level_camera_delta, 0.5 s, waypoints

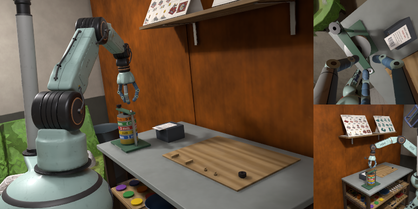R -174 252 1469, 1 100 6, 84 3 -55, 37, tips 0 -26 147, 23 13 146, -23 14 147. Base. Camera 498, -2 19 98, 99 12 0

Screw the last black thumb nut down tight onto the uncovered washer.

R591523390497432497499t500500500i500499500m500500500
